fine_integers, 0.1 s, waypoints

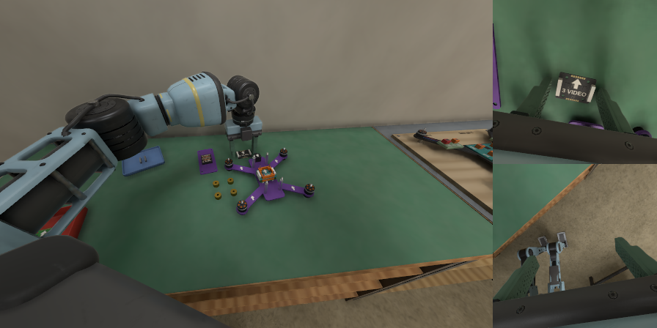R 366 -339 205, 0 0 -100, 0 -100 0, 110. L 645 185 13, 0 0 -100, 57 -82 0, 65. Base. Head 19 44. Camera 216 27 386, 68 24 -69, 33 -95 0
36553,-33900,20541,31414,6,6,11000,64515,18486,1322,29946,9393,-76,6480,0,0,0,3317,7606

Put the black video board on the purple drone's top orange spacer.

36544,-33902,20576,31414,6,6,11000,64526,18448,1409,29951,9400,-81,4780,-15,-6,-1,3203,7606
